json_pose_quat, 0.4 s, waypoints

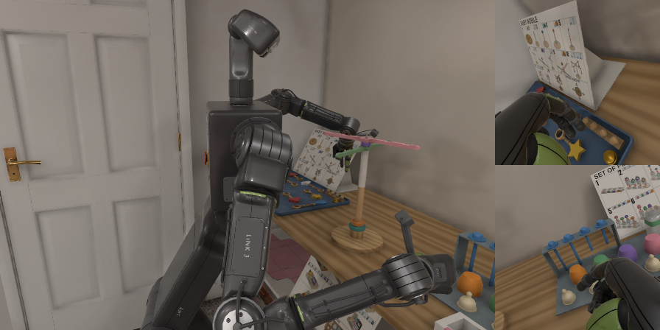R 397 -254 971, 19 85 -49, 98 -19 4, 47, tips 15 4 125, 16 89 126, 6 43 74, -10 40 66, -21 39 60. L 533 454 995, 3 5 -100, -23 -97 -5, 42, tips 15 -18 125, 24 -75 126, 6 -75 125, -10 -40 66, -21 -39 60. Base. Camera -79 -857 1383, 13 95 -27, 99 -14 0
{"right": {"position": [0.397, -0.254, 0.971], "rotation": [0.307, -0.661, -0.556, -0.399], "gripper": 0.047, "thumb": [0.015, 0.004, 0.125], "index": [0.016, 0.089, 0.126], "middle": [0.006, 0.043, 0.074], "ring": [-0.010, 0.040, 0.066], "little": [-0.021, 0.039, 0.060]}, "left": {"position": [0.533, 0.454, 0.995], "rotation": [0.025, -0.993, 0.117, -0.014], "gripper": 0.042, "thumb": [0.015, -0.018, 0.125], "index": [0.024, -0.075, 0.126], "middle": [0.006, -0.075, 0.125], "ring": [-0.010, -0.040, 0.066], "little": [-0.021, -0.039, 0.060]}, "base": [0.000, 0.000, 0.000]}

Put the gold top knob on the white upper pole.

{"right": {"thumb": [0.016, 0.004, 0.125], "index": [0.015, 0.089, 0.126], "ring": [-0.010, 0.040, 0.065]}, "left": {"position": [0.522, 0.499, 0.841], "rotation": [0.001, -0.992, -0.128, 0.002], "middle": [0.005, -0.075, 0.125]}}
